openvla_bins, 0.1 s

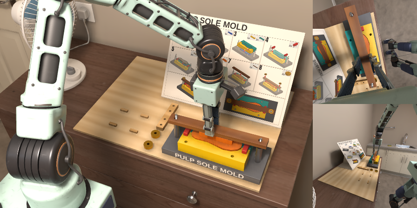R 157 59 1067, 12 71 69, -44 66 -60, 29. Base. Camera 896, -8 -74 -67

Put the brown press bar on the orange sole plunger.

129 129 129 127 126 130 38 128 128 128
